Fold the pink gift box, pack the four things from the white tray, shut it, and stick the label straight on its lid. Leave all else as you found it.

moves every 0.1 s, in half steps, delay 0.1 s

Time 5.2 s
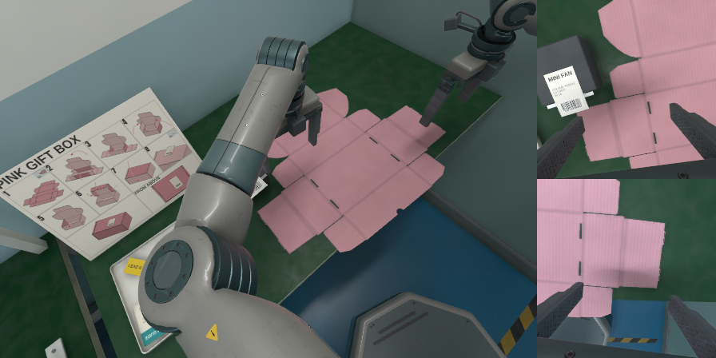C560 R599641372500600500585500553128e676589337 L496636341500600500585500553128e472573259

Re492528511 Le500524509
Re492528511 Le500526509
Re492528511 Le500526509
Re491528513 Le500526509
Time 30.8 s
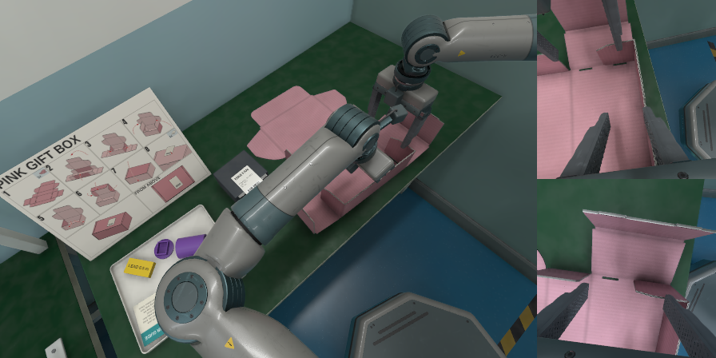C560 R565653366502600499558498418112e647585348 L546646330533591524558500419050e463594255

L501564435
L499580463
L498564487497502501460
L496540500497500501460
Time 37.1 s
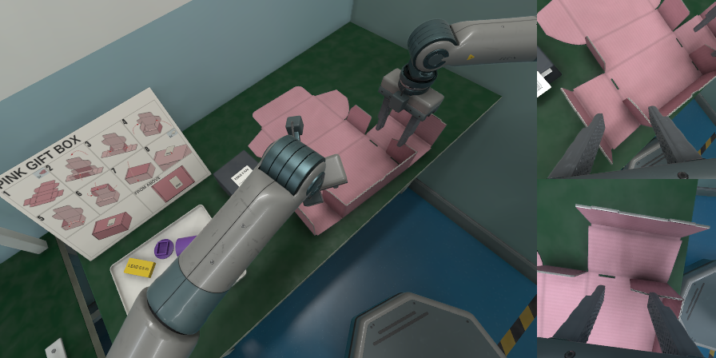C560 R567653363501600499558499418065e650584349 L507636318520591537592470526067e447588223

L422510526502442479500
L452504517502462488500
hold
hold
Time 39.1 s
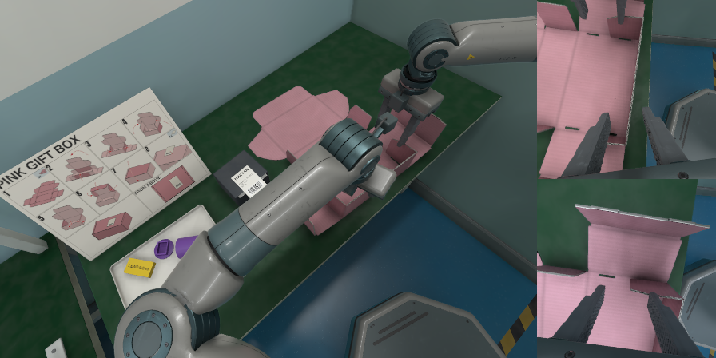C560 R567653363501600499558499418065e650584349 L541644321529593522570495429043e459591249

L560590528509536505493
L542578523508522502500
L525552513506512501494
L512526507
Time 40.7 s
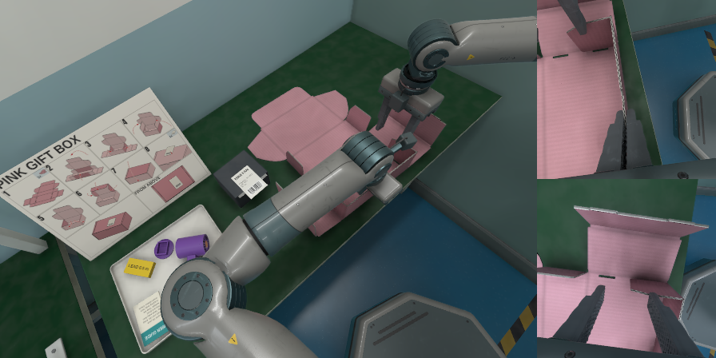C560 R567653363501600499558499418064e650584349 L550659325531593521558500418003e464600256

hold
L502500496500502500504
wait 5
R498484508502500501500 L502502496
R492464519502502501539 L502504496
R474460548
R456468574 L501506498
R441484596
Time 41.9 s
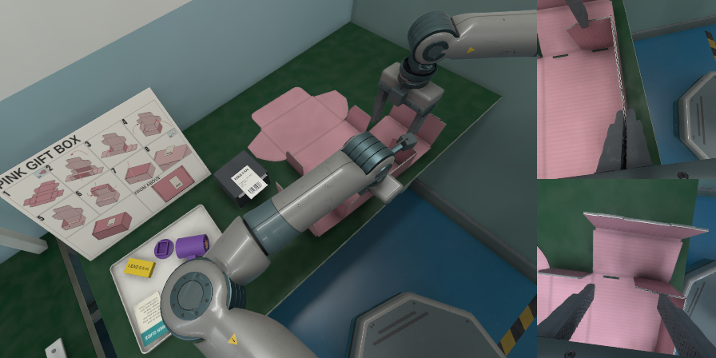C560 R565648368500600500557500418103e646582348 L550659325531593522558500418003e464600256

R435496604
R441516597
R450540580
R469574554
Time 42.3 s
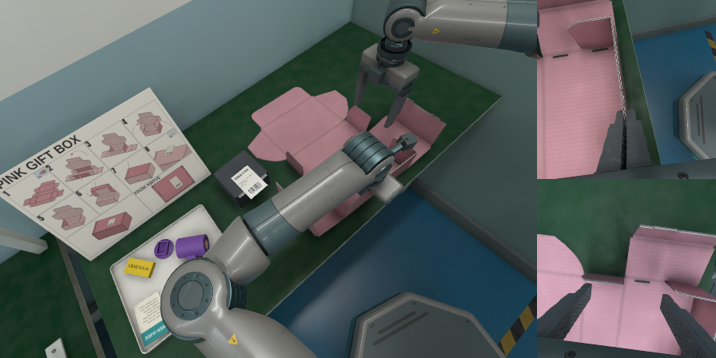C560 R554648384500600499557499418103e628584345 L550659325531593522558500418003e464600256

R485598528
R497600510
R501584503
R501552498
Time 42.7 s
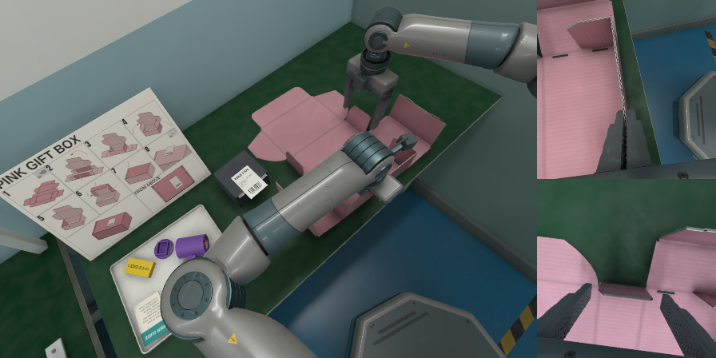C560 R551663389501600499557499418103e624593344 L550659325531593522558500418003e464600256

R501526498
hold
hold
hold
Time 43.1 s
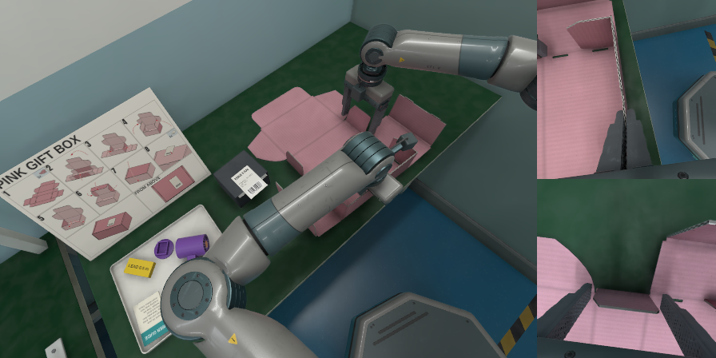C560 R551668389500600500557500418103e624594344 L550659325531593522558500418003e464600256

R508500489500498500500
R513500480500496500500
R513496480
R510488485
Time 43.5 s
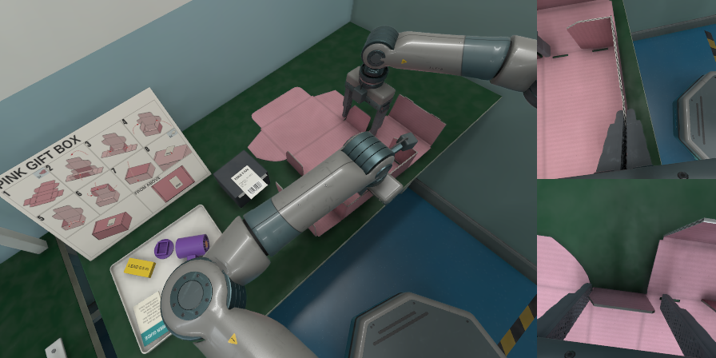C560 R553668387500600500558500419104e627594345 L550659325531593521557500418003e464600256

R508478486
R510468485
R514462483
R517460477
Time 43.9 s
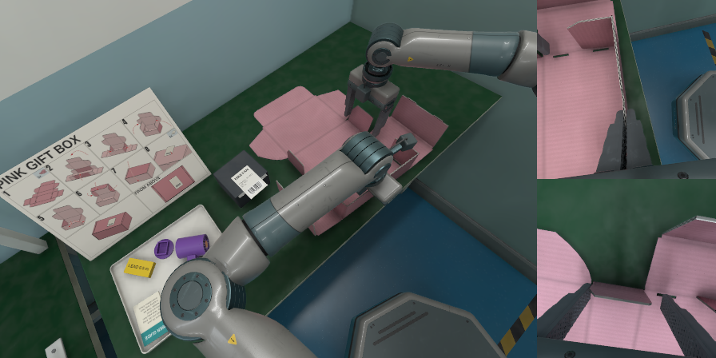C560 R554664385500600501558501419104e630592345 L550659325532592521556499417003e464600256

R520458472
R522460468
R519470474
hold
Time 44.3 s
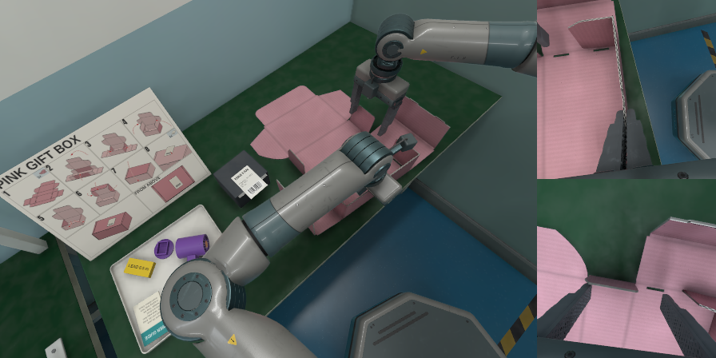C560 R556658381500600501558501419103e634589346 L550659325532592521556499417003e464600256

hold
hold
hold
R491500513499502502489 L499508502
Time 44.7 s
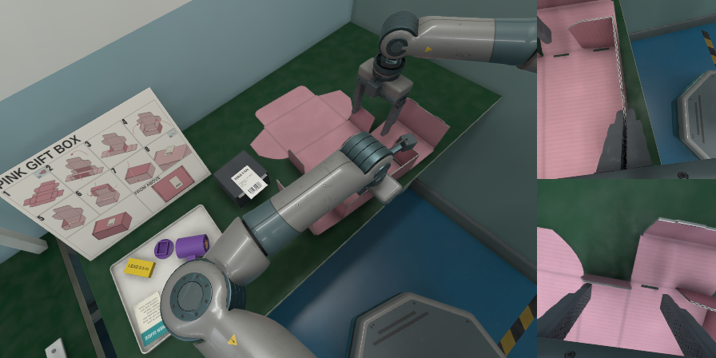C560 R557657380500600500558500419103e635588347 L550659325532592521556499417003e464600256

R481502526499504502500 L499512502
R475514541500506500500
R480524546500506500500
R493536537
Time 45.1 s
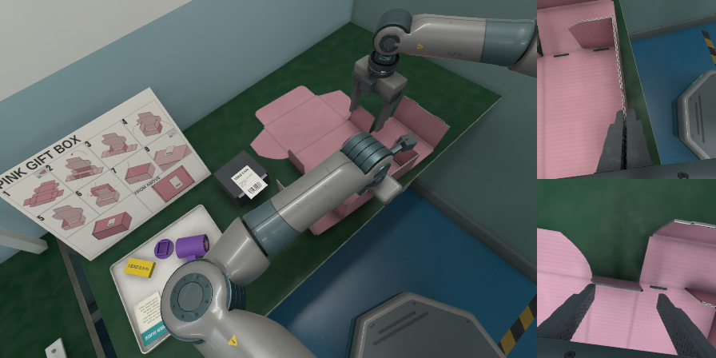C560 R553658386500600499556499417092e628589345 L550659325532592521556499417003e464600256

R506536522
R510526510
hold
R504504500
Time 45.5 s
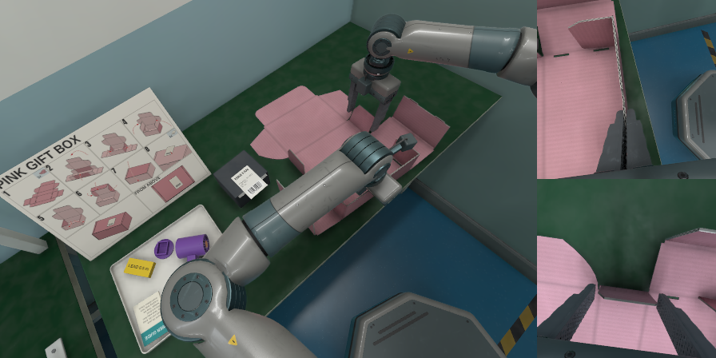C560 R554663389500600499555500417092e627592345 L550659325532592521556499417003e464600256

R503502499
hold
hold
hold
hold
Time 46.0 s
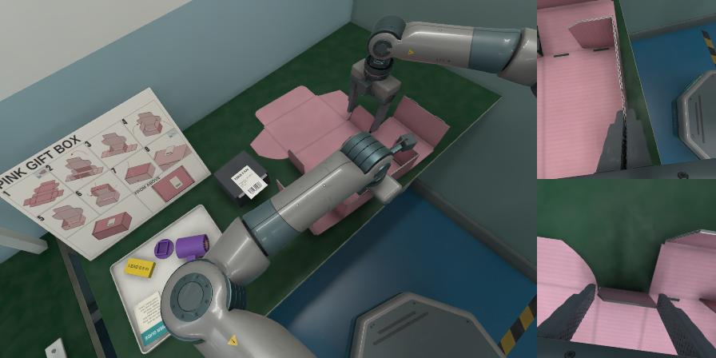C560 R554664389500600500555500417092e627592345 L550659325532592521556499417003e464600256

R503500499
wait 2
R507500495
R514498491
R516492488
R513484489
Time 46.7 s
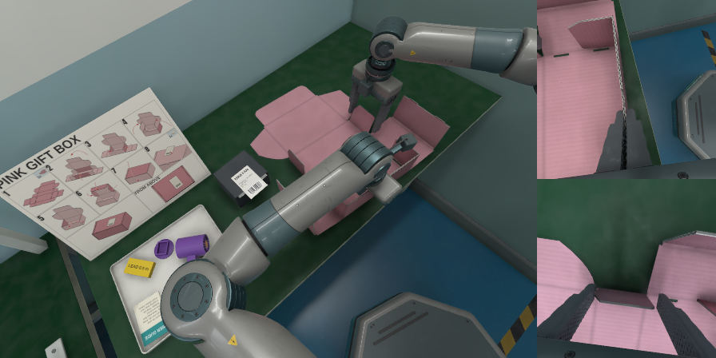C560 R556663388500600500555500417093e630592345 L550659325532592521556499417003e464600256

R511476483500500500500
R513470480
R519464474
R523462467e527472505
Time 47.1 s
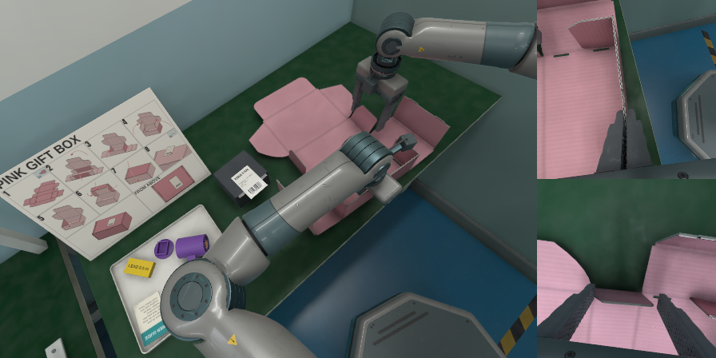C560 R557660387499600501555502417094e633590346 L550659325532592521556499417003e464600256

R526464460e531472505
R527468458e534478505
R523480467
hold
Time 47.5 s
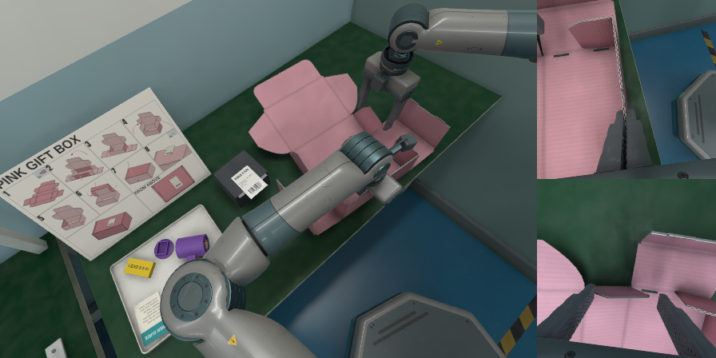C560 R560653382498600502555503417094e639585347 L550659325532592521556499417003e464600256

hold
R505504491
hold
hold
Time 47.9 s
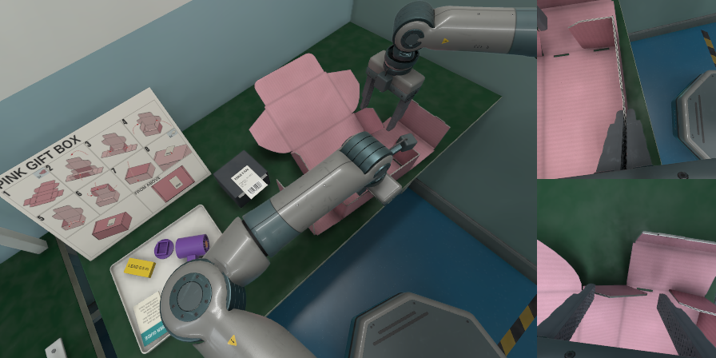C560 R561652381498600502555502417094e641584348 L550659325532592521556499417003e464600256

R512500482
R521494470
R529490454
R532490445
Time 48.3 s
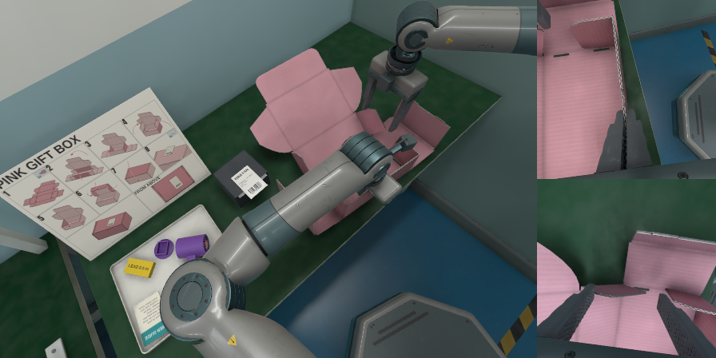C560 R563651378498600502555503417093e645584348 L550659325532592521556499417003e464600256

R533496438
R532502436
R531508439
R528514444
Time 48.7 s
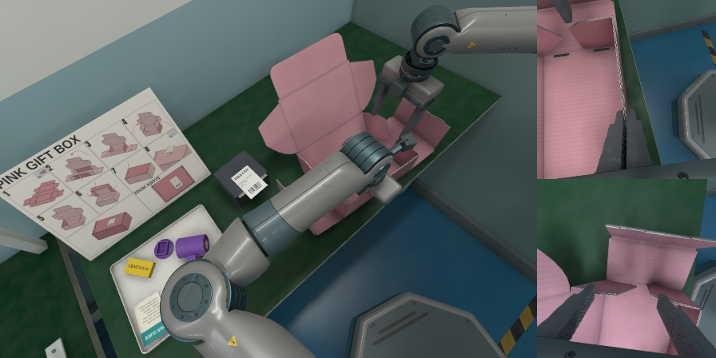C560 R567650370498600502555503417093e650583348 L550659325532592521556499417003e464600256

R522518455
R515518463
R508520473
R503522481495500497471
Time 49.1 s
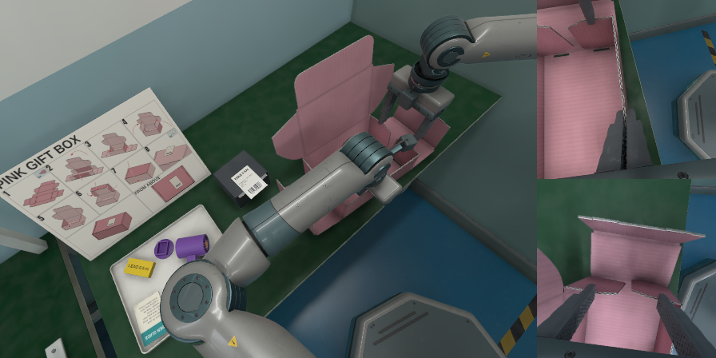C560 R571651363499600502555502417092e655583349 L550659325532592521556499417003e464600256

R499522488
R498520492
R494516499
hold
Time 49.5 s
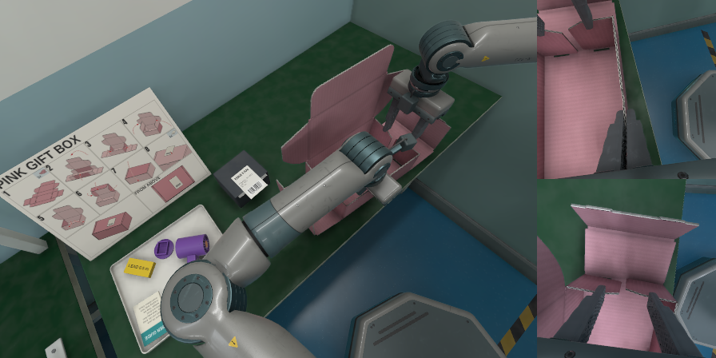C560 R571652361500600500555500417063e655584349 L550659325532592521556499417003e464600256

R497516501500500500500
hold
hold
hold
hold
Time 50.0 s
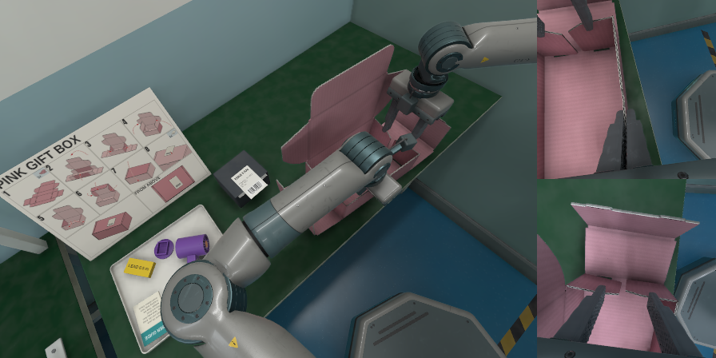C560 R570652361500600501555501417063e655584349 L550659325532592521556499417003e464600256

hold
L499506502501498503527
L498494499499494502500
L488448489495484502500
L472402476487468500500
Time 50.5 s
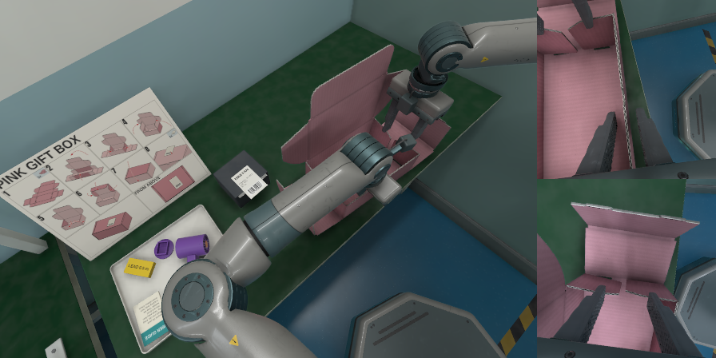C560 R570652361500600501555501417063e655584349 L550658325531593521558499419030e464599256

L444396470485446494500
L421418469483428489500
Re496508500 L403444470485416485500e448466420
L393458472486410483500
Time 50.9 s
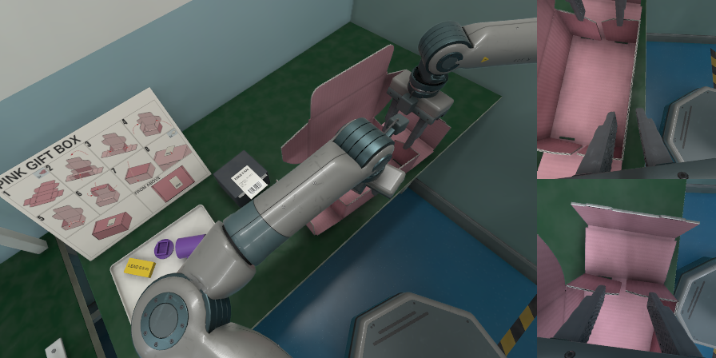C560 R570652361500600501555501417063e655584349 L539643320528593523582490444030e458590247

L389464474488408484500
L388468476488408484536
L386478488490410481500
L383488503493410476500
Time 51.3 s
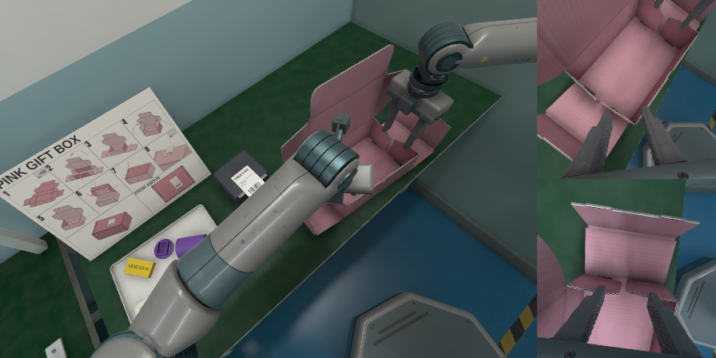C560 R570652361500600501555501417063e655584349 L521638316523593530597479493066e450588232

L378502520496412473500e471512423
L379508530500414470500
L394512532503426474500
L416510525502440479500
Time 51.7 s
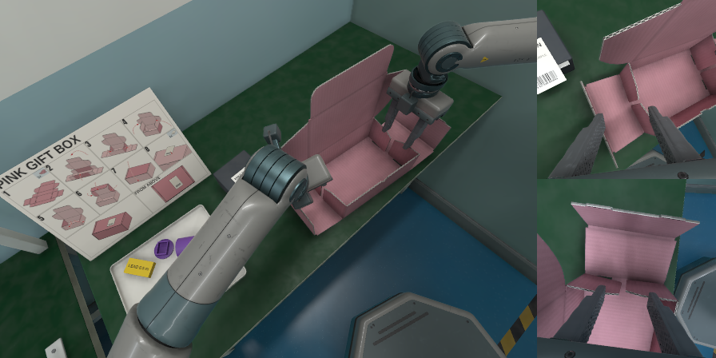C560 R570652361500600501555501417063e655584349 L502638320520590540585464538066e446590220

L448506517502462488500
hold
hold
hold
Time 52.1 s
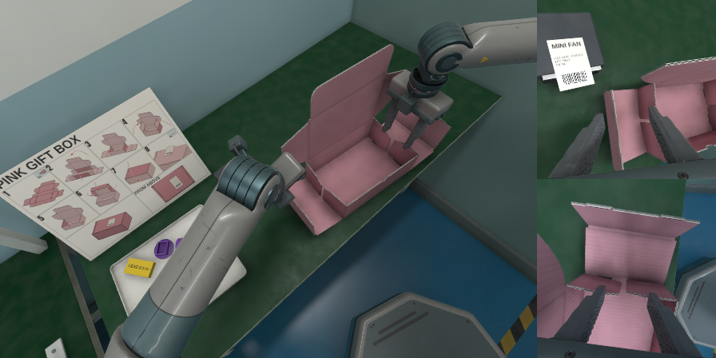C560 R570652361500600501555501417063e655584349 L495639322519588544576459551066e445591217

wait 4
L501500503
hold
hold
hold
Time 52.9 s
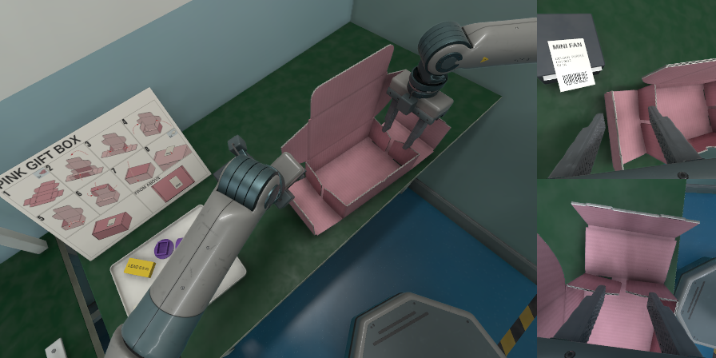C560 R570652361500600501555501417063e655584349 L495639322518588544576459551066e445592217

R502500501500500500500
hold
L503498499
hold
